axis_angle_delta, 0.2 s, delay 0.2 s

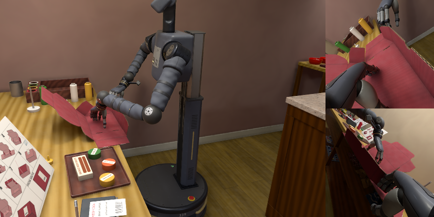R 333 -218 814, 26 24 -94, 68 64 35, 46, tips 15 16 125, 21 78 125, 4 77 125, -13 78 121, -27 80 109. L 453 15 795, 2 -2 -100, -22 97 -3, 96, tips 15 10 122, 21 -106 124, 4 -106 125, -13 -107 122, -28 -103 103. Base. Camera 554 1522 1480, -28 -88 -37, -96 29 2

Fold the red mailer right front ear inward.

right position: 0.4 -0.2 0.0; rotation: -0.49 0.85 0.18 0.9; gripper: 4.7; thumb: 0.0 0.0 0.0; index: 0.0 0.0 0.0; middle: 0.0 0.1 0.0; ring: 0.0 0.0 0.0; little: 0.0 0.0 0.0
left position: -0.1 0.5 -1.4; rotation: 0.78 0.61 -0.14 1.8; gripper: 8.6; thumb: -0.2 -0.3 0.0; index: 0.0 0.1 0.0; middle: 0.1 0.9 0.2; ring: 0.0 0.0 0.0; little: 0.0 -0.1 0.0
base: 0.0 0.0 0.0
